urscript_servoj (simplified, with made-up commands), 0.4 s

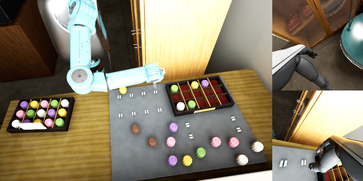R joints -42 62 39 107 97 -60 -54, 320 -468 905, 0 -2 -100, 73 69 -1, 27, tips 15 18 125, 15 76 126, 6 44 74. L joints -24 22 -17 53 41 -3 -13, 40 350 493, -34 0 -94, -94 0 34, 96, tips 15 12 123, 21 -106 124, 4 -106 125. Torso joints 341. Base. Camera 78 -991 1642, 13 57 -81, 95 -31 -6
right: servoj([-0.7256, 1.0852, 0.6738, 1.8689, 1.6921, -1.0392, -0.9373])
right: rq_move(183)
right: set_thumb([0.015, 0.018, 0.125])
right: set_index([0.015, 0.076, 0.126])
right: set_middle([0.006, 0.044, 0.074])
left: servoj([-0.4269, 0.3890, -0.2907, 0.9289, 0.7119, -0.0514, -0.2291])
left: rq_move(0)
left: set_thumb([0.015, 0.012, 0.123])
left: set_index([0.021, -0.106, 0.124])
left: set_middle([0.004, -0.106, 0.125])
set_torso([0.341])
set_base([0.000, 0.000, 0.0000])

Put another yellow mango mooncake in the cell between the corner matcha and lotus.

right: servoj([-0.8609, 0.7657, 0.8685, 2.1144, 1.6389, -1.2621, -1.0977])
right: rq_move(184)
left: servoj([-0.4297, 0.3882, -0.2851, 0.9340, 0.7102, -0.0552, -0.2316])
